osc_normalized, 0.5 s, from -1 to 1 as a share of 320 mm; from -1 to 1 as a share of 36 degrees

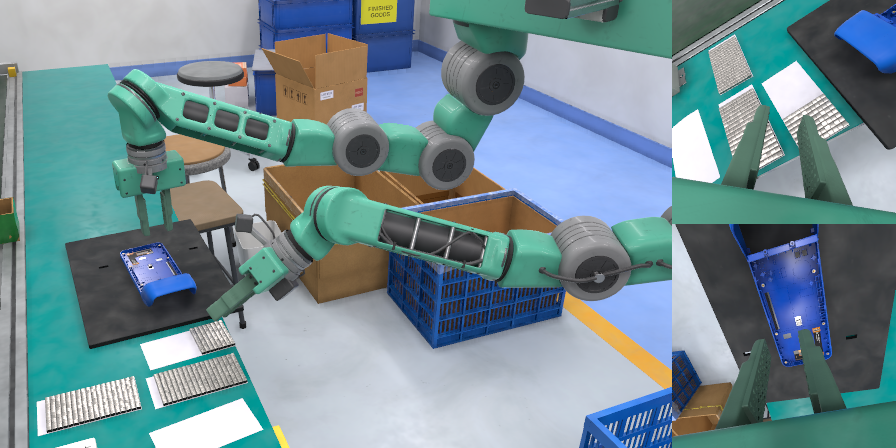R 509 -544 87, 0 0 -100, 96 -27 0, 30. L 564 -291 64, 66 -42 -62, -74 -49 -45, 30. Base. Camera 1028 444 664, -62 -63 -46, -72 70 1

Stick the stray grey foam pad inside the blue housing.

done
